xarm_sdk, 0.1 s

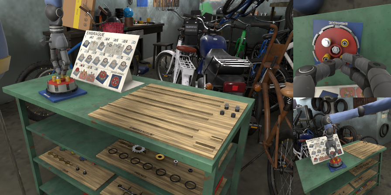R 773 158 113, 1 0 -100, 51 86 1, 0, tips 0 -12 175, 15 9 177, -15 8 177. Base. Camera -171 -511 403, 90 24 -37, 25 -97 0
arm.set_servo_cartesian([773.2, 158.2, 112.8, 179.5, 0.5, 149.4])
arm.set_gripper_position(0)
arm.move_thumb(0.0, -12.3, 175.3)
arm.move_index(15.2, 9.3, 176.8)
arm.move_middle(-15.2, 7.5, 177.2)
base.move(0.0, 0.0, 0.0)

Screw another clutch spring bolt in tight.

arm.set_servo_cartesian([770.7, 158.4, 109.6, 179.9, 0.2, 124.9])
arm.move_thumb(0.0, -7.1, 173.2)
arm.move_index(15.2, 6.2, 175.9)
arm.move_middle(-15.2, 4.9, 176.1)
